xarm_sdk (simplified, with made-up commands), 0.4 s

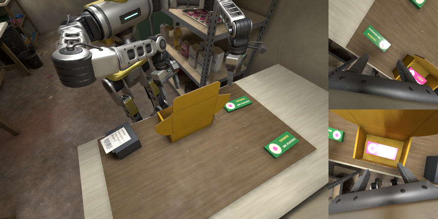R 384 -80 193, 31 0 -95, 0 -100 0, 78. L 567 151 203, 17 0 -99, 0 -100 0, 78. Base. Camera 698 -463 662, -45 46 -77, 77 63 -7
right.set_servo_cartesian([383.8, -80.1, 192.5, 180.0, -17.9, 0.1])
right.set_gripper_position(600)
left.set_servo_cartesian([567.0, 151.2, 202.8, 179.9, -9.8, 0.0])
left.set_gripper_position(606)
base.move(0.0, 0.0, 0.0)

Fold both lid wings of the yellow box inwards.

right.set_servo_cartesian([384.1, -79.3, 192.6, 180.0, -17.9, 0.2])
left.set_servo_cartesian([567.6, 152.5, 202.7, 180.0, -9.8, 0.0])
base.move(-9.5, 1.1, -2.8)
